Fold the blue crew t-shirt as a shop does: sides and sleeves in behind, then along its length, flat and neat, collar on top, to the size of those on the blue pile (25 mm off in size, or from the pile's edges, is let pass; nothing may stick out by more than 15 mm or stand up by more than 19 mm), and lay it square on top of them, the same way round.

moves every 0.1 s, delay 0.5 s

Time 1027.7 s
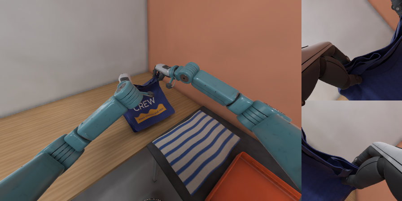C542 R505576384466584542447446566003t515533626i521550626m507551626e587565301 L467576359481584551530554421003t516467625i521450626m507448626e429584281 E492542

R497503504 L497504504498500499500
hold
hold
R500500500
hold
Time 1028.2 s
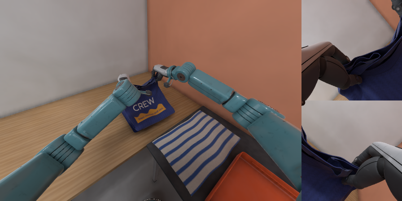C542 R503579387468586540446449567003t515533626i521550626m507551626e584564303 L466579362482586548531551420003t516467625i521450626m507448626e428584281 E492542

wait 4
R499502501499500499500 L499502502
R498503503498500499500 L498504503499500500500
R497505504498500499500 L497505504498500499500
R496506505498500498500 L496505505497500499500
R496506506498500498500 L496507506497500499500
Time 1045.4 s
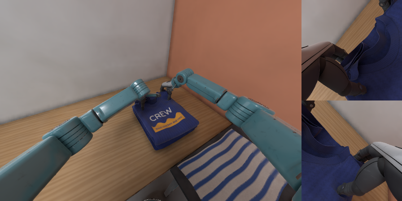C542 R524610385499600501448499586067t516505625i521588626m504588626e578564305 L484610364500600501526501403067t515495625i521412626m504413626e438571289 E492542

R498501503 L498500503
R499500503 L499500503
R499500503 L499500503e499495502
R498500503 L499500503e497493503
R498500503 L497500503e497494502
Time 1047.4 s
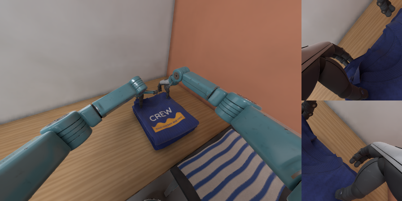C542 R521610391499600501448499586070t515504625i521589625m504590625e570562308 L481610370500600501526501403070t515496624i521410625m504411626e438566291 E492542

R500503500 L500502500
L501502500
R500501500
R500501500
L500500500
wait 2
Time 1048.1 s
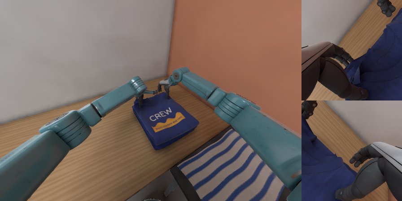C542 R521611391499600501448499586070t515504625i521589625m504590625e570562308 L481611370500600501526501403070t515496624i521410625m504411626e438566291 E492542

R500500501 L499500501
R499500502 L499500502
R499499503 L499500503
R499499502 L499500503e500495502
R499500502 L498500503e498493502
R498501502 L498500503e499494502
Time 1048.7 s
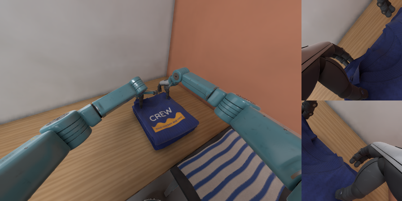C542 R521611391499600501448499586070t515504625i521589625m504590625e569562308 L481611370500600501526501403070t515496624i521410625m504411626e438566291 E492542

R498500502 L498500503
R499500502 L498500502
R499500503 L499500502
R499500503 L499500503e501495501
R499500502 L499500503e500493502
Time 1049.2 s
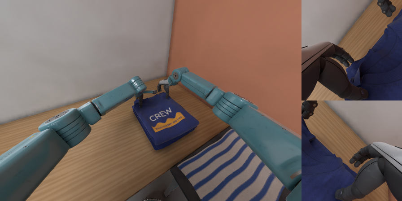C542 R520611392499600501448499586070t515504625i521589625m504590625e567561308 L481611372500600502526501403070t515496624i521410625m504411626e438563292 E492542

R498499502 L498500503e500494502
R499500502 L498500502e500495502
R499500502 L499500502e500495501
L499500502
L500500501
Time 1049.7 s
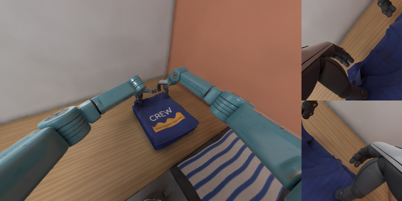C542 R520611394499600501448499586070t516504625i521589625m504590625e565561309 L480611373500600501526501403070t515496624i521410625m504411626e439562292 E492542

hold
hold
hold
hold
L500501500
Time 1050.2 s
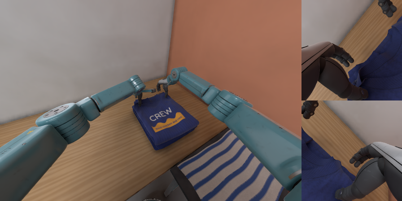C542 R519611394499600501448499586070t516504625i521589625m504590625e563560309 L479611374500600501526501403070t515496624i521410625m504411626e439560293 E492542

R500501501
L500502500
hold
L500501500
R500501500 L500501500
hold
R500502500
hold
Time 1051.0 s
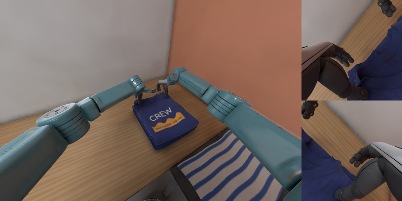C542 R519612395499600501448499586070t516504625i521589625m504590625e563560309 L479612374500600501526501403070t515496624i521410625m504411626e439560293 E492542

R500501500 L500501500
R500501500
hold
Rt499500500
hold
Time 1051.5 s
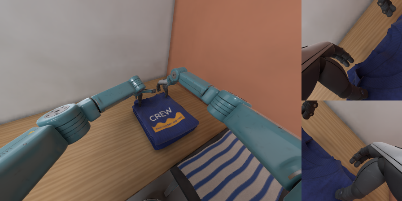C542 R519612395499600501448499586070t516504625i521589625m504590625e563560309 L479612374500600501526501403070t515496624i521410625m504411626e439560293 E492542

R500501500
hold
hold
R500500500
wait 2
R500500501 L499501501
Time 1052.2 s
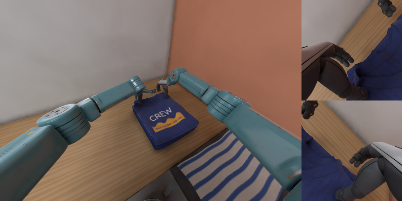C542 R519613395499600501448499586070t515504624i521589625m504590625e563561309 L479612374500600501526501403070t515496624i521410625m504411626e439560293 E492542

R499501502 L499501502
L499501502
R499501502 L499500502
R499501503t500501499 L499500503
L499501503
R499500502 L499501502
R499501502t501502500 L499501502
R498501503 L499500502
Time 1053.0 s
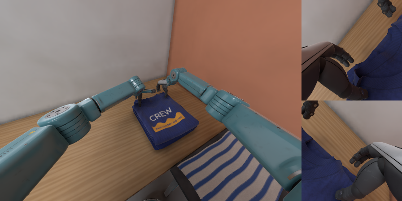C542 R519613395499600501448499586071t515504624i521589625m504590625e561560309 L479613375500600501526501403070t515496624i521410625m504411626e439560293 E492542

Rt500501501 L499500502
R499500503 L499501502
L499501502
R499501502 L499501502
Rt500502500
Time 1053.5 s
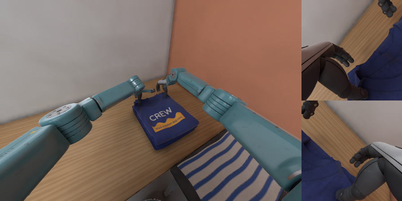C542 R518613396499600501448499586070t515504624i521589625m504590625e558559309 L478613376500600501526501403070t515496624i521410625m504411626e440560293 E492542

hold
hold
hold
Lt501499500
hold
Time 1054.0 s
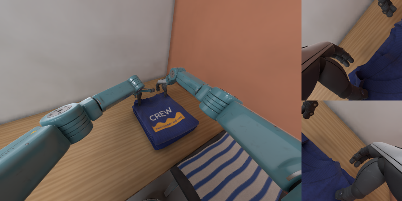C542 R518613397499600501448499586071t515504624i521589625m504590625e555558310 L478613377500600501526501403071t515496624i521410625m504411626e441560293 E492542

R500501500t500503500 L500501500
L500502500
R500502500
Rt500502501 Lt500498500
L500502500
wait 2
R500502501
L500502501
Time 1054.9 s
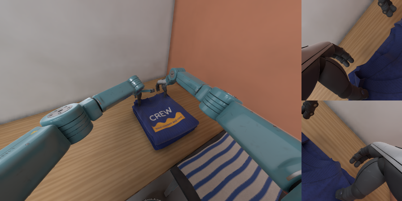C542 R518613397499600501448499586070t515504625i521589625m504590625e555558310 L478613377500600501526501403070t515496624i521410625m504411626e441560293 E492542

hold
Rt501502499 Lt500499500
hold
hold
Rt500502500
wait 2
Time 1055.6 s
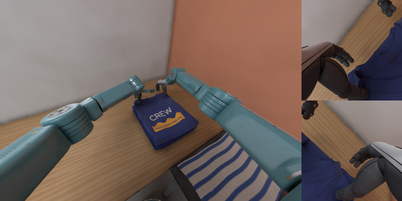C542 R518613397499600501448499586070t515504625i521589625m504590625e554558310 L478614377500600501526501403070t515496624i521410625m504411626e441560293 E492542

hold
R500501501501500501500 L499501502501500501500t500498500
R499501501502500501500 L499501502502500501500
R499501502503501501500 L499502502
R499501502503500501500t500503501 L499502502
R499502502502500501500 L499502503502500501500
R499502502502500502500 L499501503
R499502502503500502500 L499502503502500501500
R499502502t501506500 L498502503t501496501
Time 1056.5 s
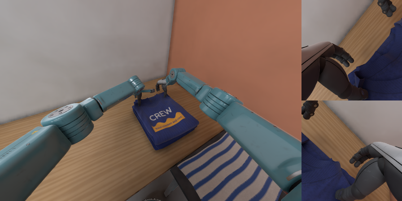C542 R518613397499600502448497586071t515504624i521589625m504590625e557559309 L478614377499600502526502403071t515496624i521410625m504411626e441560293 E492542

R499502502503500501500 L499502503502500501500
R499502503503500501500t501507500 L498502504
R499502503503500502500t501507500 L499502503502500501500t501495501
R499502502503500502500 L498502503t501494501
R499502502503500502500 L498502503502500501500t501494500
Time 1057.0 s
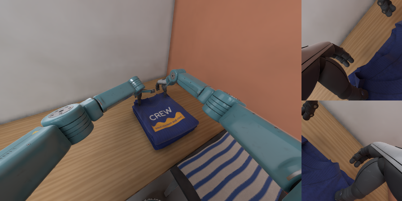C542 R518613398497600506449493586073t515501624i521589625m504590625e559561309 L478614378498600504526505404072t515497624i521410625m504411626e442560293 E492542

R499502502 L498502504t501493500
Rt500506501
L499502502t500494500
Rt500506501
hold
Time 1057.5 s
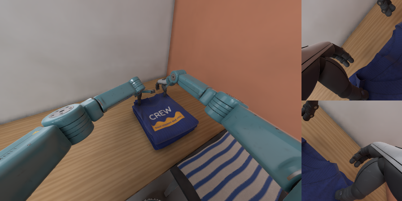C542 R517612399495599510449488585071t515504624i521589625m504590625e562562309 L478613379498600506526507404072t515498625i521410625m504411626e442560293 E492542

hold
Rt500506500 Lt500496500
hold
Lt500497500
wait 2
R499503502 L498502502501500501500
R499502502502500501500t500505500 L498502503t500498500
R499502503t500505500 L498502503502500501500
R499502503t500504500 L498502503
R499502503502500501500 L498502503502500501500
L498502504t500497501
